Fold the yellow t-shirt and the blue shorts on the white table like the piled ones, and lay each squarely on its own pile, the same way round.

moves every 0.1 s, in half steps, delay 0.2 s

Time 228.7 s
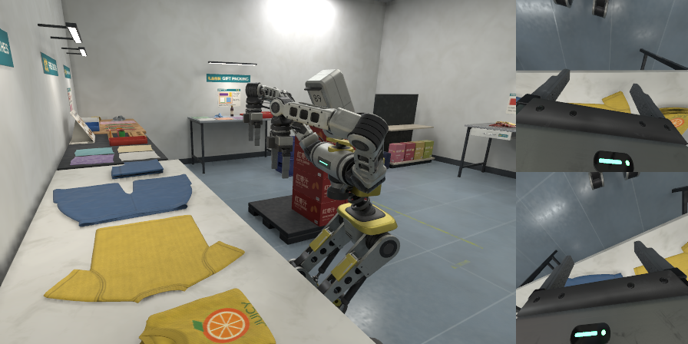C516 R496562571500600500524500403110e530520633 L519574497500600500524500403110e574532451

hold
B503500501
B512500505
B524500509
B536500513
B547501517
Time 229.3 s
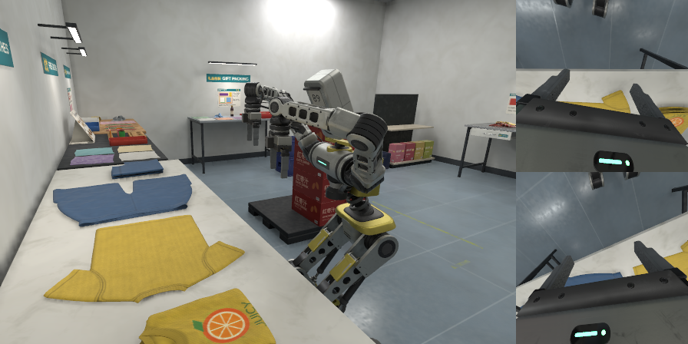C516 R493562569500600500525500403110e528520632 L517574495500600500524500403110e572532451

B555501521
B561501523
B564501524
B565502525
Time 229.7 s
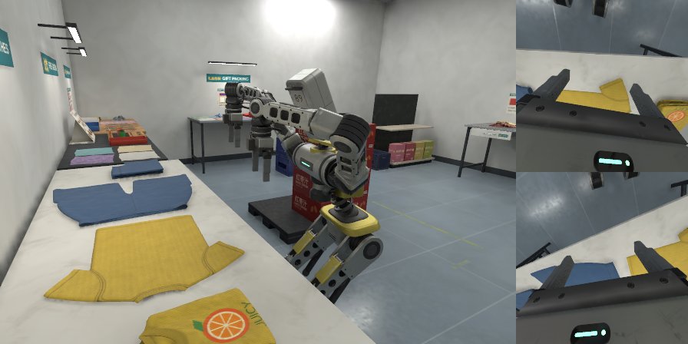C516 R472562558500600500530500405110e506520624 L500574485500600500530500405110e560532445

B564502525
L502500499 B561502523
B556501521
B548501518
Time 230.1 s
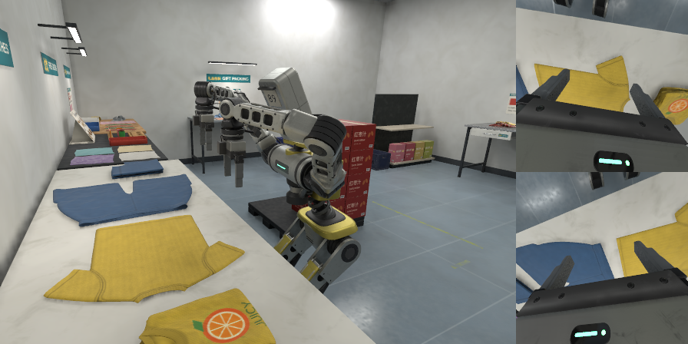C516 R446562541500600500537500407110e475520609 L479574471500600500537500407110e542532435

B539500515
B528500511
B516500506
hold
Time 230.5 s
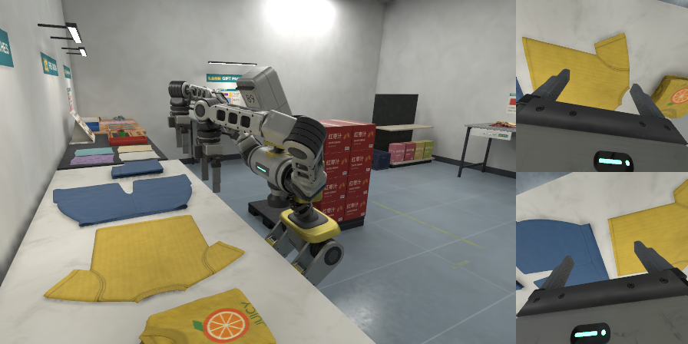C516 R429562529500600500541500409110e452520596 L466574460500600501541500409110e528532426

L501498502
hold
hold
hold
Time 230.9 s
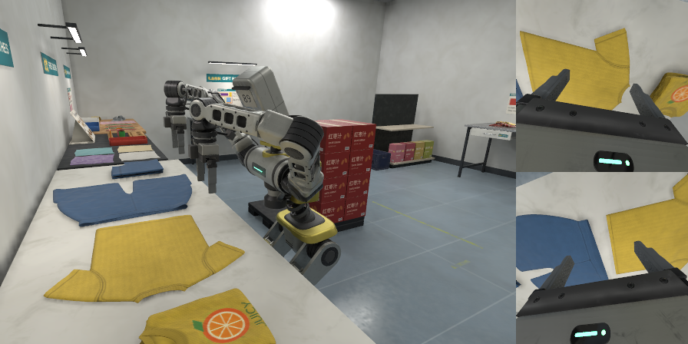C516 R426562526500600500542500409110e448520594 L463574458500600500542500409110e526532424

hold
R501506497500508500460 L506502499500492500460
R503512494500514500460 L511504499500486500460
R505514493500518500460 L514506497500482500460
R505516493500522500475e496502497 L516508496500480500474
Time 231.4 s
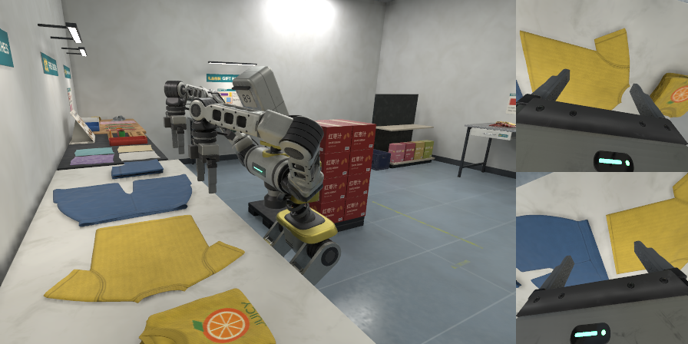C516 R426563526500600500540500408098e448520594 L464574458500600500544500410101e526532424

R505520493500524500500e488508500 L519510496500476500500
R505522493500524500500 L519510496500474500500
R504522491500526500500 L519512496500474500500
R506524490500530500500e494504497 L520514498500472500500
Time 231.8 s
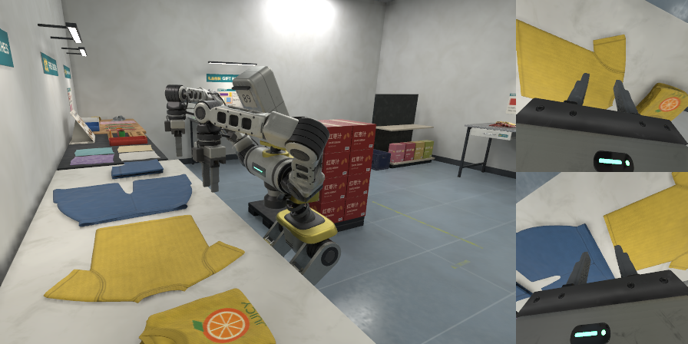C516 R427566524500600500525500403045e447520593 L467576457500600500557500418045e529533423

R506528490500532500500e487510498 L521518497500470500500
R505530493500532500500 L520520495500468500500
R506532490500532500500 L520522495500468500500
R506534490500534500500 L520522495500466500500
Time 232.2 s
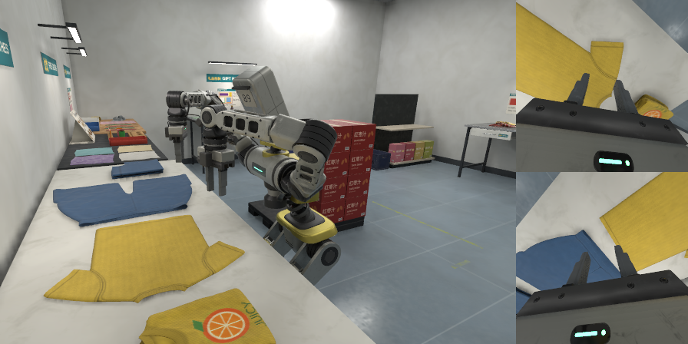C516 R428572523500600500504500400045e445521592 L471579457500600500573500432045e534534422

R505536493500536500500e491508496 L519526496500466500500e514520488
R505538493500538500500e486512496 L519528496500464500500
R504540491500538500500 L519530496500464500500
R507540492500538500500 L517532497500462500500e511520487
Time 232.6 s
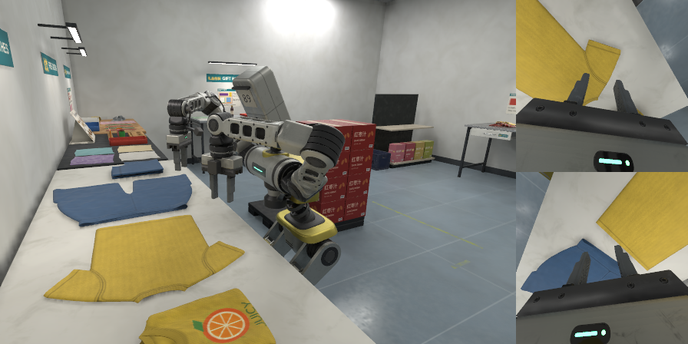C516 R430579521500600500478500402045e444522591 L476584456500600500588500452045e537537419

R505542493498538501500 L515534498500462500500e506528483
R503542494500538500500e493506492 L514536497500462500500e508524486
R503542494500538500500e484514493 L512536498500462500500e511516491
R503544494500538500500 L511536499500462500500
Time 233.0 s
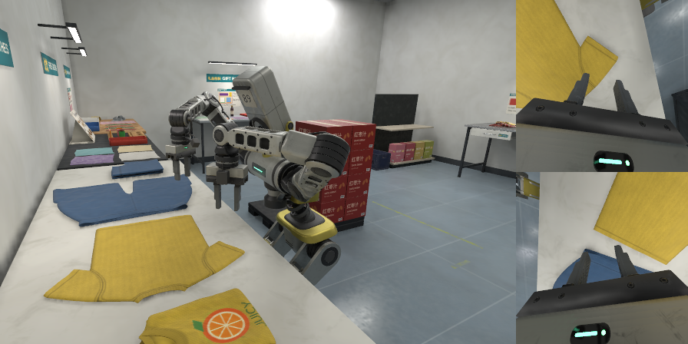C516 R431588519500600500452500413045e443523589 L479591455500600500598500479045e540542416

R503544496500538500500 L511536499500464500500
R501544497500538500500 L508536498500464500500e502524487
R501542497500536500500e492506491 L506536499500464500500
R501542497500536500500e484514493 L504538500500466500500
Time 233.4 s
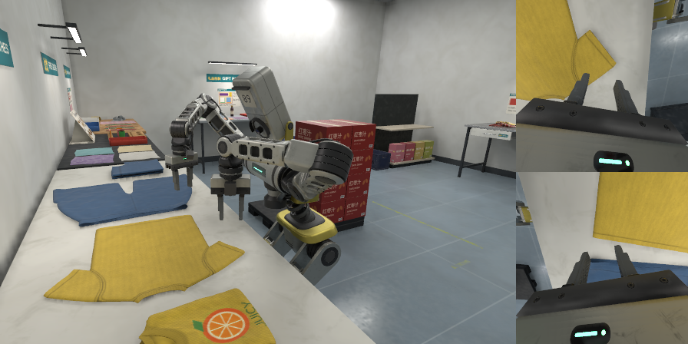C516 R431597518500600500429500430045e441524587 L482599455500600500600500507045e542545415

R502542499500534500500e486512492 L503536501500468500500
R502540499498532501500e485514494 L502534499500470500500
R500538500500520500500e480520497 L502534499500480500500
R500538500500508500500e481520495 L500536500e494522490
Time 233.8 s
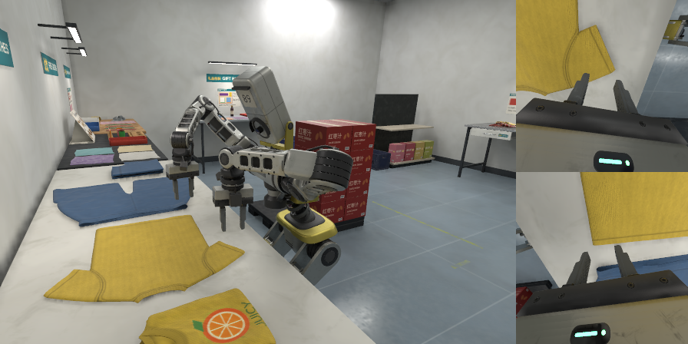C516 R431607517500600500413500451045e439526584 L483607455500600500595500532045e542548413

R500538500 L500536500e490532487
R500536500 L500536500e492524491
R500532500 L500534500e494514494
R500530500e485518494 L500532500500500500500e495510496
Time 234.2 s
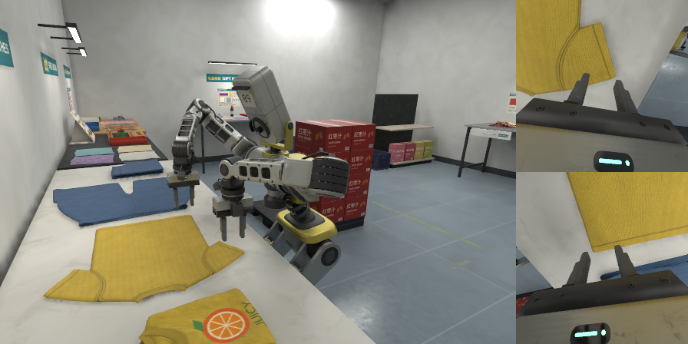C516 R432615517500600500408500460045e435530583 L483615455500600500592500540045e540553411

R500530500e480524497 L500530500e495512496
R500526500e484522500 L500526500e494516494
R500514500e491512500 L500514500
hold
